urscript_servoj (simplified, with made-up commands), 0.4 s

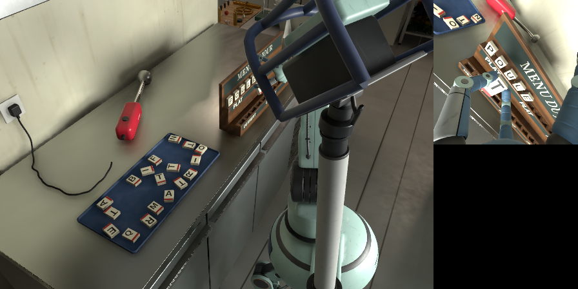R joints 86 28 100 70 70 -46, 233 -506 212, 81 0 -58, 13 -97 19, 92, tips 0 -24 147, 98 57 126, -21 13 147. Torso joints 268. Base. Camera 24 723 971, 22 -72 -66, -96 -29 -1
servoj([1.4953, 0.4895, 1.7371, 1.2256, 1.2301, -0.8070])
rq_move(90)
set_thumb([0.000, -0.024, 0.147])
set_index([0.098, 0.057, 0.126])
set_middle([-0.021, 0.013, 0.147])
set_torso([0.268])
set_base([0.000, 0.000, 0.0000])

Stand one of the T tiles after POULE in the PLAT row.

servoj([1.5586, 0.7765, 1.5019, 1.6267, 1.3313, -1.0746])
rq_move(117)
set_thumb([0.000, -0.018, 0.145])
set_index([0.097, 0.056, 0.126])
set_middle([-0.015, 0.005, 0.144])
